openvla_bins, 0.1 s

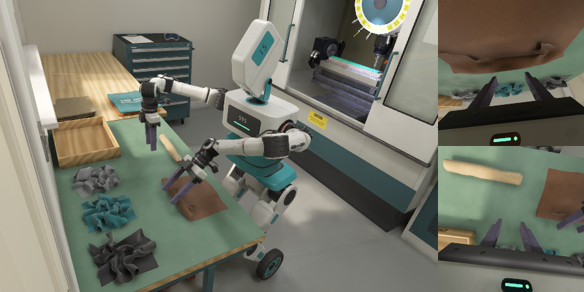R -305 -6 1336, -8 86 51, 50 48 -72, 51. L -200 194 1196, -68 73 2, 50 48 -72, 79. Base. Camera 837, 8 -85 -51

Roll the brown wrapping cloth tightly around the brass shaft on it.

128 128 128 128 128 128 101 128 131 130 128 128 128 157 128 128 128
